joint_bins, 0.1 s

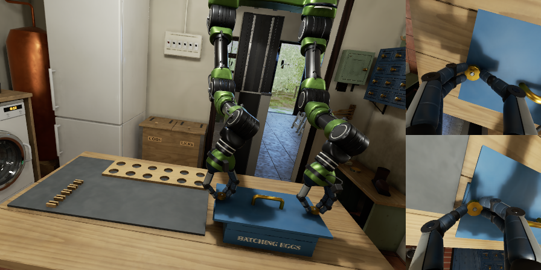R joints -11 30 58 -31 -83 -98, 648 -145 104, -5 14 -99, -37 92 15, 21, tips 0 -19 144, 12 19 146, -12 21 146. L joints -3 32 56 31 -82 98, 657 152 104, -2 16 -99, 14 -98 -16, 21, tips 0 19 144, 12 -18 146, -12 -19 146. Torso joints 748. Base. Camera 1277 -205 501, -95 -3 -32, -7 99 12

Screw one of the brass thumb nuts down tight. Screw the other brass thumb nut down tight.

129 134 117 137 110 168 12 128 129 127 128 128 128 128 127 128 127 134 117 119 111 87 13 128 128 128 128 128 128 128 129 128 128 128 128 128
